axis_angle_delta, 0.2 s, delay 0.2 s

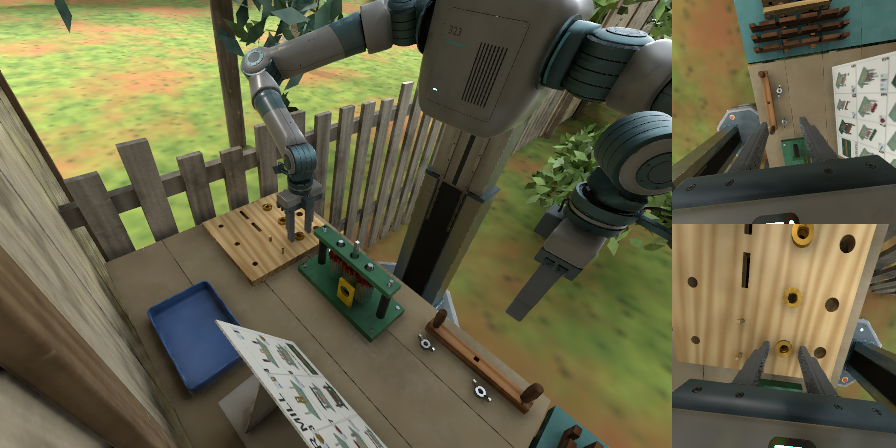R 461 -199 19, 0 0 -100, -100 -1 0, 54. L 449 371 294, 0 0 -100, 100 0 0, 58. Base. Camera 896 358 683, -55 -52 -66, -73 67 9

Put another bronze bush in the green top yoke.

right position: 0.0 0.0 -0.4; rotation: -0.70 -0.71 -0.08 0.5; gripper: 1.4
left position: 0.0 0.0 0.0
base: 0.0 0.0 0.0
